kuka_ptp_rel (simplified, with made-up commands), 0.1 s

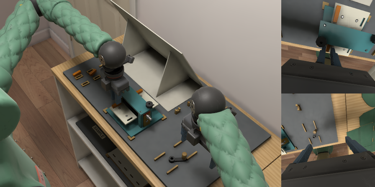R joints 114 60 -96 129 -72 94 -114, 573 -241 171, 0 0 -100, 4 -100 0, 109. L joints 98 49 -85 136 101 -94 90, 515 130 104, 0 0 -100, 5 -100 0, 17. Torso joints 490. Camera 109 -620 1033, 39 56 -73, 82 -57 -1

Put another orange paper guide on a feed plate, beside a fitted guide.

L: PTP_REL {A1 0.79, A2 1.07, A3 0.87, A4 -0.38, A5 1.43, A6 -0.96, A7 -0.43}
